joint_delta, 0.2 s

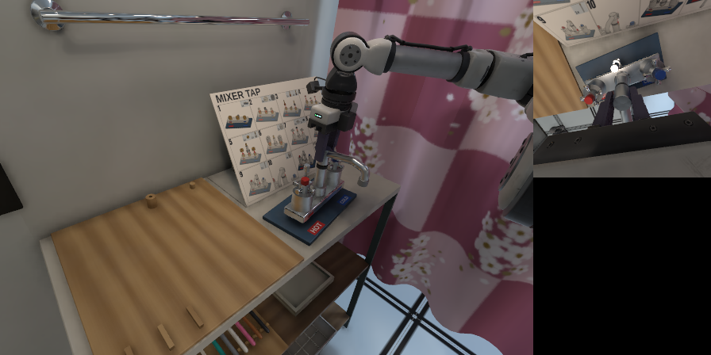R joints 76 94 -83 125 95 -91 -141, 633 -90 165, 5 1 -100, 17 -99 0, 28. Torso joints 654. Base. Camera 232 351 451, 70 -49 -53, -54 -84 5

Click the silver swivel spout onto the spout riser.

R484508505480524478472472
